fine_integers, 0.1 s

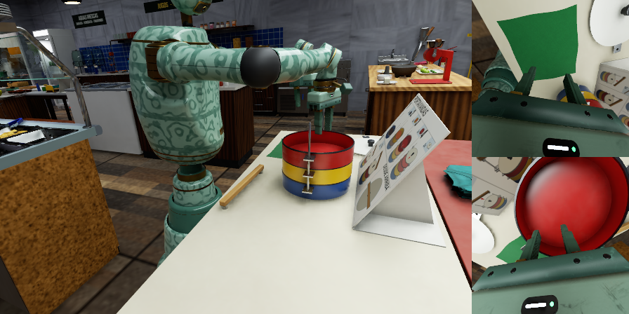R 519 -155 182, 1 0 -100, -68 -73 -1, 41. L 484 148 201, 6 -9 -99, 77 -63 10, 55. Base. Camera 389 -1020 446, -17 91 -38, 99 15 -7
51935,-15521,18235,-29236,11486,-222,4050,48382,14822,20064,27449,12957,206,5526,0,0,0

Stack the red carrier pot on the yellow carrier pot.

46712,-14747,17858,-31034,5151,-137,4050,49403,18887,15553,26653,15553,198,5526,24,9,0
